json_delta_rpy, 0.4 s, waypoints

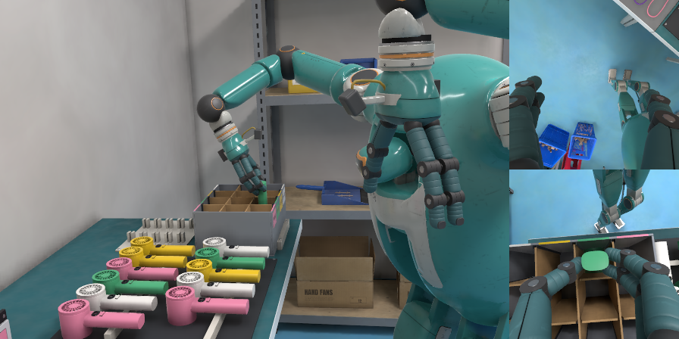R 277 -379 145, -42 27 -87, 52 85 2, 23, tips 0 -20 145, 12 21 146, -12 18 146. L 359 357 316, 0 0 -100, 0 -100 0, 126, tips 0 75 145, 12 -74 147, -12 -74 147. Base. Camera 720 868 497, -32 -92 -23, -94 34 -5

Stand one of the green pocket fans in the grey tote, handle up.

{"right": {"position": {"x": 0.0, "y": 0.0, "z": -2.0}, "grip": 0.19, "thumb": {"thumb_x": 0.0, "thumb_y": -1.8, "thumb_z": 0.0}, "index": {"index_x": 0.0, "index_y": 1.7, "index_z": 0.0}, "middle": {"middle_x": 0.0, "middle_y": 1.6, "middle_z": 0.0}}, "left": {"position": {"x": -0.3, "y": 0.0, "z": 0.0}}, "base": {"forward": 0.1, "left": 0.1, "turn_left": 0.0}}
